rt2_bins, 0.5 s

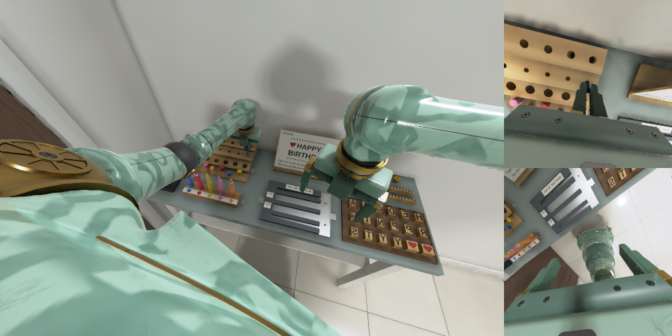R 348 25 1130, 0 0 -100, 0 -100 0, 110. L 555 404 891, 17 7 -98, 35 -94 0, 8. Base. Camera 93 44 1488, 50 36 -79, 59 -81 0

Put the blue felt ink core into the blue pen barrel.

0 128 128 128 128 128 128 0 128 128 138 128 128 128 245 128 128 128
